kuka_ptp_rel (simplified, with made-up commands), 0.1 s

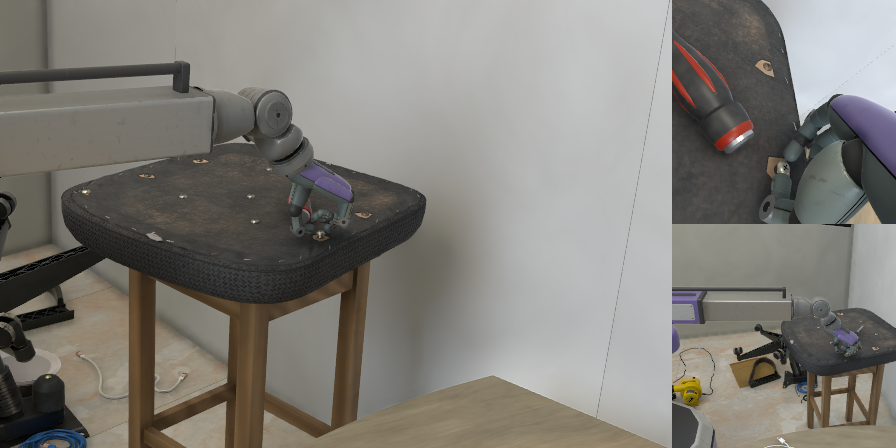R joints -56 88 293 -9 -52 16, 555 728 202, -1 0 -100, 73 68 0, 1, tips 18 33 103, 18 63 104, 6 34 81, -8 30 73, -18 31 65. Torso joints 431. Camera 964 -712 783, -24 90 -35, 96 28 7

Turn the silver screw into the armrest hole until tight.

PTP_REL {A1 1.11, A2 -0.08, A3 5.2, A4 7.70, A5 -0.89, A6 -16.84}
GRIP(1.5)
SET_thumb({thumb_x 0.3, thumb_y -0.8, thumb_z 1.3})
SET_middle({middle_x 0.0, middle_y 0.2, middle_z 1.6})
SET_ring({ring_x -1.0, ring_y 0.2, ring_z 1.2})
SET_little({little_x -0.1, little_y 0.1, little_z 1.2})
